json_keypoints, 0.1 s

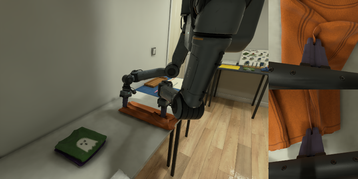R 475 -196 864, 8 23 -97, 33 91 25, 2. L 168 -124 870, 2 6 -100, 34 94 7, 4. Base. Camera 144 657 1393, 26 -88 -40, -96 -27 -3
{"right": {"points": [465.2, -223.7, 980.7, 471.4, -206.1, 861.7, 478.7, -185.7, 867.2]}, "left": {"points": [165.1, -131.2, 990.0, 172.0, -112.1, 871.1, 163.7, -135.0, 869.5]}, "base": [0.0, 0.0, 0.000]}

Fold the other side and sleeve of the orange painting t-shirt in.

{"right": {"points": [468.7, -216.0, 983.3, 466.8, -220.4, 861.1, 482.4, -177.3, 868.2]}, "left": {"points": [164.8, -134.1, 989.1, 174.9, -105.5, 870.5, 158.5, -151.0, 868.1]}, "base": [0.0, 0.1, 0.000]}
